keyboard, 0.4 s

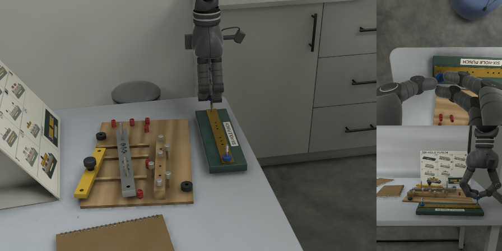R 32 491 1032, 0 100 -2, 8 -2 -100, 2, tips 0 -15 159, 15 16 161, -15 3 158. Camera 553, -2 48 88, 100 3 0

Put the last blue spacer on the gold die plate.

> f9 k1 x2
